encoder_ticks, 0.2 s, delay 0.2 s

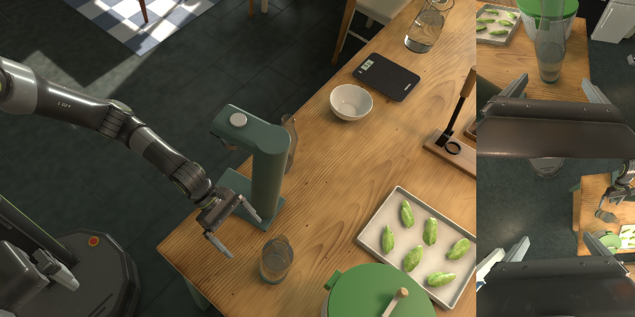R joints 122 -7 3 28 -116 33, 598 81 631, 0 0 -100, 0 100 0, 110. L joints 7 35 89 -150 42 8, 607 456 159, 80 5 -59, 7 -100 1, 110. Torso joints 931. Camera 826 194 1097, -35 39 -85, 74 67 0
3437,1970,2087,2362,728,2418,110,2133,2449,3056,337,2531,2134,110,931

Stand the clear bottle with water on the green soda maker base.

3441,1970,2079,2362,731,2416,110,2151,2430,2959,344,2446,2086,110,931
